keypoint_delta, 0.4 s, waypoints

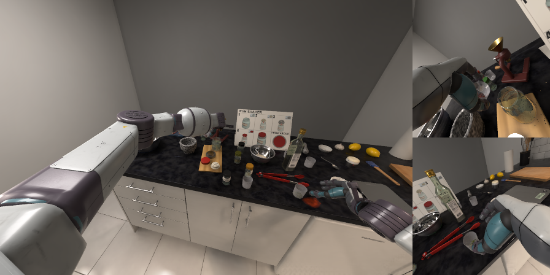R 530 535 428, -35 68 65, 88 -1 48, 73, tips 21 11 153, 30 105 155, 6 104 155. L 24 495 905, -23 93 29, 13 33 -94, 46, tips 22 -24 154, 30 -90 155, 6 -91 155. Base. Camera 1556, 0 51 86, 100 0 0

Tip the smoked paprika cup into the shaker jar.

R501500500496501498504501503t500500500i500500500m500501500 L500500500502499504502502495t500498500i500502500m500500500 B500500500
